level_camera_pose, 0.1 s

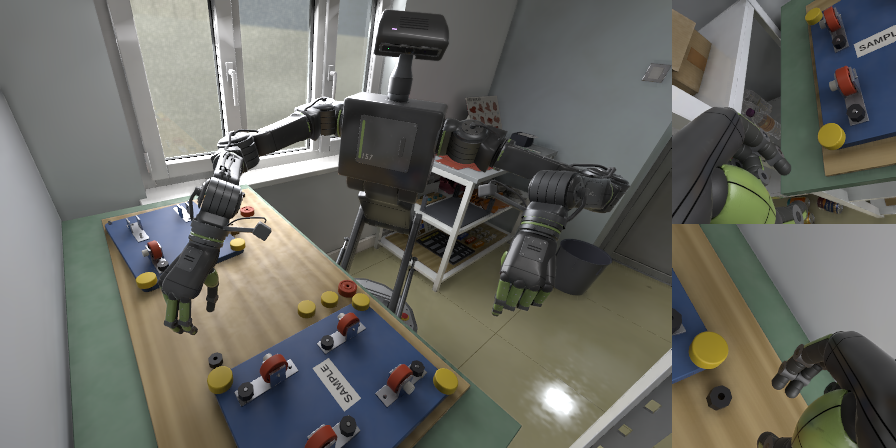R -217 460 392, -1 100 0, -37 -1 -93, 38, tips 15 20 124, 23 73 126, 7 74 125, -10 40 66, -21 39 60. L 331 390 400, 0 100 0, 52 0 85, 14, tips 15 -26 124, 15 -67 125, 6 -43 74, -9 -40 66, -21 -39 59. Base. Camera 565, 4 52 85, 100 -8 0
R446615348499600500463499407038t500500500i500500500m500500500r500500500l500500500 L583597350500600500552500585014t500500500i500500500m500500500r500500500l500500500 B500500500

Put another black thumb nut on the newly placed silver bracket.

R450621343499600500465499406038r500500499 Lt499500500l500500501
